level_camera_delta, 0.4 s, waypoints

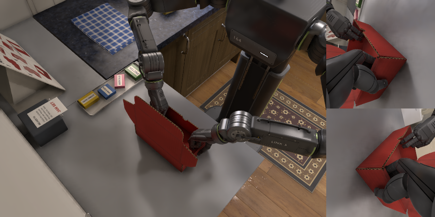R -18 810 538, -41 89 -20, 71 17 -69, 5, tips 12 32 102, 19 51 104, 5 50 103, -8 36 46, -19 35 42. L 136 810 392, -21 90 -39, 73 -12 -68, 5, tips 11 -31 104, 20 -50 104, 5 -49 104, -9 -37 47, -19 -35 43. Base. Camera 841, 2 82 57, 100 -2 0

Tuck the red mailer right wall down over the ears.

R498497500501500500504t500499500i500501500m500501500r500500499l500500500 L500498498501500500503t500501500i500499500m500499500r501501500l501500501 B500500500
